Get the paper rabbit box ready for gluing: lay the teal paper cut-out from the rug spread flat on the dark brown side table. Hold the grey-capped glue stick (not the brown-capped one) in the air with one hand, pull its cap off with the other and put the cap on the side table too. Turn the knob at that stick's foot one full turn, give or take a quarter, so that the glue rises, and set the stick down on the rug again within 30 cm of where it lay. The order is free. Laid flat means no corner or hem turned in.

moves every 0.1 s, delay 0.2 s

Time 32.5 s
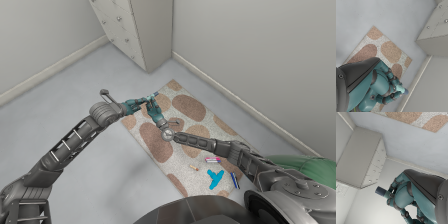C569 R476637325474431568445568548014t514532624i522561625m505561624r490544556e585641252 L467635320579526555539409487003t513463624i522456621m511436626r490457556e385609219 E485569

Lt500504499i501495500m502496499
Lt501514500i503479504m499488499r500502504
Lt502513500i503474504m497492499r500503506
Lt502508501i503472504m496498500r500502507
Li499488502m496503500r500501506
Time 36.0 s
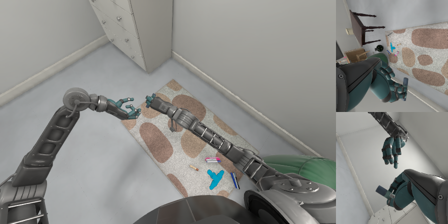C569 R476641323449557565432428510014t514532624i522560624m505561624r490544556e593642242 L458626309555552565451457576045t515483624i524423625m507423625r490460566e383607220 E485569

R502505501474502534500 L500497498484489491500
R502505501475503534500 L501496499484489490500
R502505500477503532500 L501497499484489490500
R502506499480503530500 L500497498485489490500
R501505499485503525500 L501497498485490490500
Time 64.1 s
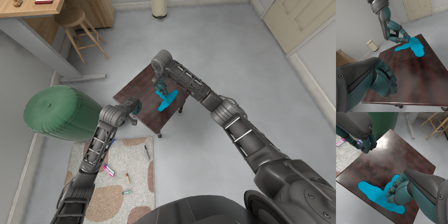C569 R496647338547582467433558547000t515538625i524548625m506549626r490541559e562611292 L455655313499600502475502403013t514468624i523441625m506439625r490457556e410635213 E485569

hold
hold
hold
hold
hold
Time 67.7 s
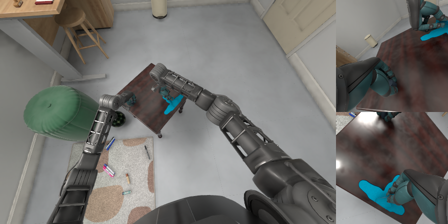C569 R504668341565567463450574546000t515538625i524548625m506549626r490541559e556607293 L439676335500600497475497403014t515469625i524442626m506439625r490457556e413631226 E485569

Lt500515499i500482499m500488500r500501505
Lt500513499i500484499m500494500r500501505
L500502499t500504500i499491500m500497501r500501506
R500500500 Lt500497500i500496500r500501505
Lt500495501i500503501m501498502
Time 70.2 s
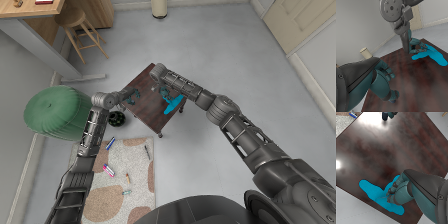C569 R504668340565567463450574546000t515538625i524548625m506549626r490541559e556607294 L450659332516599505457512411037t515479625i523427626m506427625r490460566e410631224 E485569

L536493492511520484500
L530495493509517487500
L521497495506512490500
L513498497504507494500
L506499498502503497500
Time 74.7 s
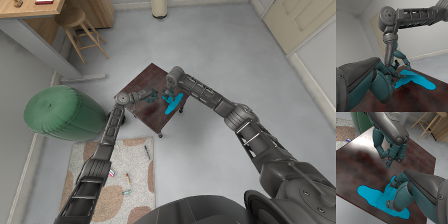C569 R506668340533590473430543558026t515527624i524568625m506568625r490540566e581617287 L482668339553584509436547439000t521456581i517452624m506456575r490460567e427632235 E485569

R506503495510500512500 L515507512
R504503496507500509500 L510505509
R501502498503500505500
R499500500
hold
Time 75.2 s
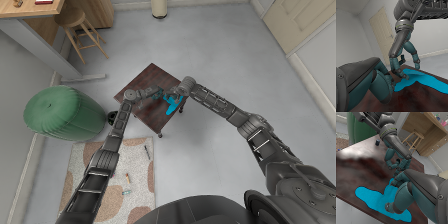C569 R508670338513599489424517562039t515520624i524574625m506574625r490540566e595621278 L491673346553584509436547439000t521456581i517452624m506456575r490460567e435628243 E485569

hold
R501500500
hold
R502500501
hold
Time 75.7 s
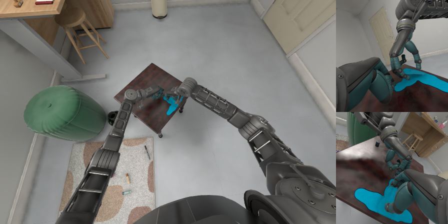C569 R508670338512599490424515563039t515520624i524574625m506574625r490540566e596621277 L491673346553584509436547439000t521456581i517452624m506456575r490460567e435628244 E485569

hold
hold
L501502500500498500500
L503504500500495500500
L504507499500493500500
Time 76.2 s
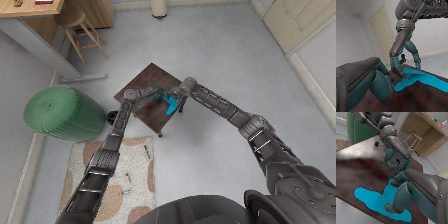C569 R508670338512599490424516563039t515520624i524574625m506574625r490540566e596621277 L491673346553584509436547439000t521456581i517452624m506456575r490460567e435628243 E485569

L505509499500492500500
L503511499
L501510500500498500500
L500506501
hold
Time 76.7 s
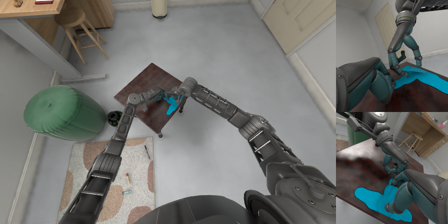C569 R508670338512599490424516563039t515520624i524574625m506574625r490540566e596621277 L492677346552584514443547433000t521456581i517452624m506456575r490460567e436631240 E485569

hold
hold
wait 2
R507497498500495500500t500497500i500503500m500503500
R513493496500490500500t500494500i500506500m500506500 Li500498501
R515492495500492500500
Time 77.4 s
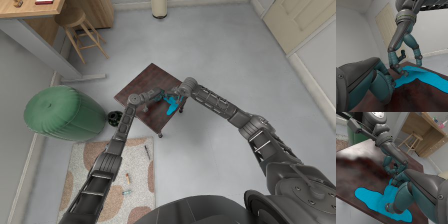C569 R508670338512599490423516562039t515520624i524574625m506574625r490540566e596621277 L493677346552584515443547432000t521456581i517453624m506456575r490460567e437631240 E485569

R512493493t500495500i500505500m500505500
R512498491501499501500t500496500
R513502490502500503500t500495500i500505500m500505500 Li499499500
R517509489503500505500
R519513489505500507500t500495500i500505500m500504500 Li499499500
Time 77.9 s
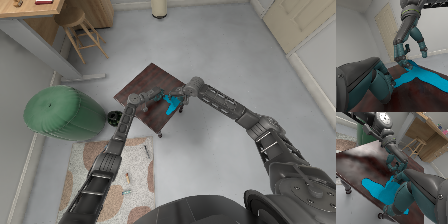C569 R515667335512599493417514555055t515512624i524582625m507582625r490540566e604619275 L492678346552584515443547432000t521456581i517452625m506456575r490460567e437631239 E485569

R519513487505500507500m500503500 Li499497501
R519510486504500507500
R519508487504500507500
R520507488505501507500 L500503500i499500500
R520506488505501508500
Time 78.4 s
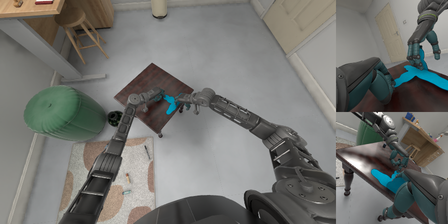C569 R525673329500600500417500555066t515506624i524587625m507587625r490540566e617617264 L492678346552584515443547432000t521456581i517450625m506456575r490460567e437631240 E485569

R517504488505500508500 Li500502499
R510498492 Li500503499
R503490498 L500503499
R499480501499500499500
R499471500498500497500 Li500503499
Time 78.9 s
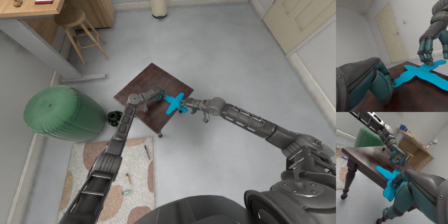C569 R532673324489599508418486555066t515506624i524588625m507588625r490540566e629611255 L492678347552584515443547432000t521456581i517450625m506456575r490460567e437631240 E485569

R498460500497500495500
R498457501496500494500
R498471501 Li500503499
R499489500
R500499498
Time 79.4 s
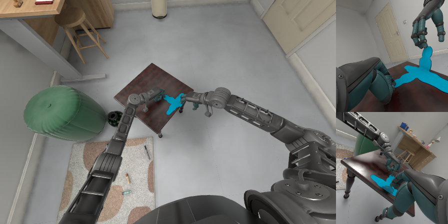C569 R531656324495600504417494556066t515506624i524588625m507588625r490540566e630606259 L492678347552584515443547432000t521456581i517451625m506456575r490460567e437631240 E485569

hold
hold
Li500503499
R499501500
R498501499
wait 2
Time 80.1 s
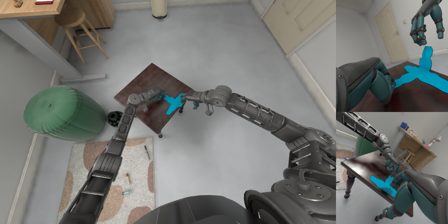C569 R531655324496600503417494556066t515506624i524588625m507588625r490540566e630606260 L493678347552584515443547432000t521456581i517452625m506456575r490460567e437631240 E485569

hold
L500496498
L500488497i500503499
L505481495500499501500
L512480493501498503500i500499500
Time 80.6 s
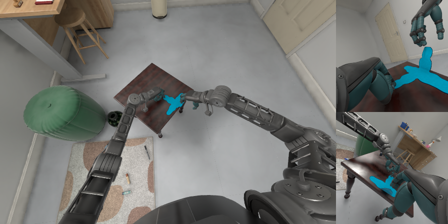C569 R531655324496600503417494556066t515506624i524588625m507588625r490540566e629606260 L492677347552584515443547432000t521456581i517453624m506456575r490460567e437631239 E485569

L525488485502495506500i500498501e493509484
L538498477503493508500i500498501e492510482
L542504473504493508500e500512482
Re500497503 L538505476504494507500e512513482
L525509486503495505500e515510486
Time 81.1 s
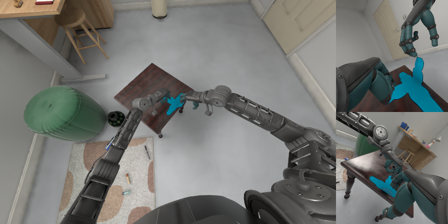C569 R531655324495600503417494556066t515506624i524588625m507588625r490540566e629606260 L504671340542588522444544430000t521456581i518453624m506456575r490460567e433635233 E485569

L512514495e510505493
L502516500
L498515500
L498509500
hold
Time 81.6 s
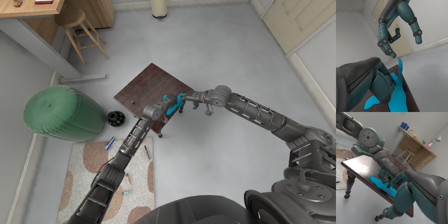C569 R531654324496600503417494556066t515506624i524588625m507588625r490540566e630605261 L513676334535590527445543428000t521456581i518452625m506456575r490460567e437639227 E485569

hold
Li499500500
R500502500
R502509497500503500500 L502504497499501501500
R504516495500506500500 L505504495499503501500
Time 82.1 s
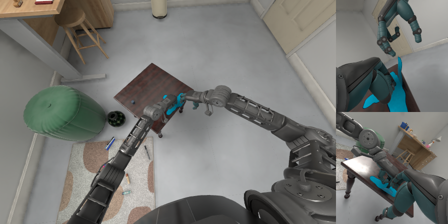C569 R531655324496600503417494556066t515506624i524588625m507588625r490540566e630605261 L513677335535589527445543428000t521456581i517453624m506456575r490460567e437639228 E485569

R505520493500505501500 L507505493500505500500i500499500
R507522493501504501500 L507505493500505500500
R508523493501502501500 L505504494
R509523493501501502500 Li499498501
R508523493502500502500
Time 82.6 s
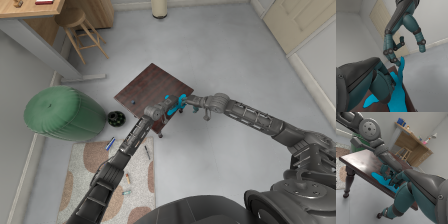C569 R533664322495600504422493562066t515506624i524588625m507588625r490540566e631606257 L515677333537589525441543432000t521456581i517453624m506456575r490460567e437638228 E485569

R507523494502500502500
R504522497 Li500499500
R501520499501500502500
R500518500
R500517499501500501500
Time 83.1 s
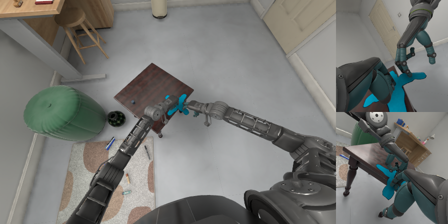C569 R536676320491599507422489561066t515506624i524587625m507588625r490540566e632607252 L515677332537590525441543432000t521456581i517452625m506456575r490460567e436638229 E485569

R499513499501500501500
R499509499
R500504500
R501501499
R502495498
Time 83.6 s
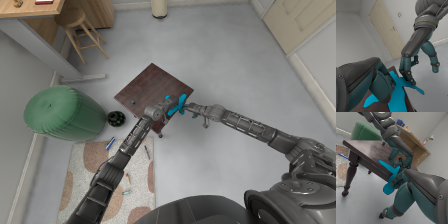C569 R536682320489599508422487561066t515506624i524587625m507588625r490540566e631611251 L516677332537589525441543432000t521456581i517452624m506456575r490460567e437638229 E485569

R503489496499500499500
R505482495498500497500 Li499498501
R506478495497500496500
R504477496497500496500 Li499497501
R502477497497500496500 Li499498500
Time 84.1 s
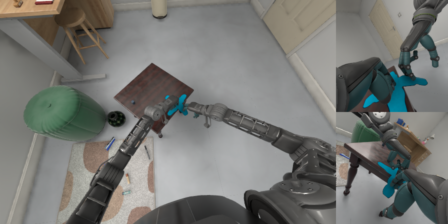C569 R537678319491599507422489561066t515506624i524587625m507587625r490540566e632608251 L516677332537589525441543432000t521456581i517452624m506456575r490460567e437638229 E485569

R501477498496500495500
R501477499496500495500
R501485499 Li500501500
hold
hold
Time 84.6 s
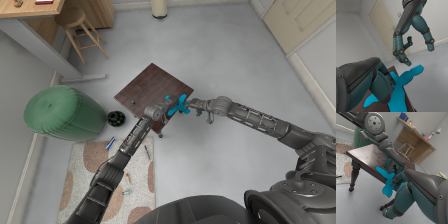C569 R539666318499600501422499562066t515506624i524587625m507587625r490540566e634603255 L515677332537590525441543432000t521456581i517450625m506456575r490460567e437638229 E485569

Li499499500
hold
R501500499 L502504498
R501502499 Li499497501
R500509501502500503500 L502504498i500503499
R497517504504500505500
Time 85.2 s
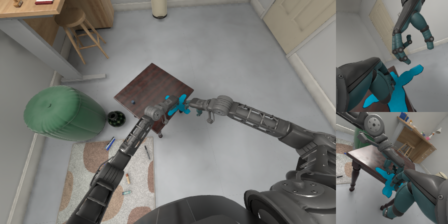C569 R539665317500600500422500562066t515506624i524587625m507587625r490540566e634602255 L516677332537590525441543432000t521456581i517450625m506456575r490460567e437638228 E485569

R496521505504500505500 Li500504499
R495521504504500505500 Li500504499
R496521502503500504500
R497521502502500503500
R498521502 Li500504499
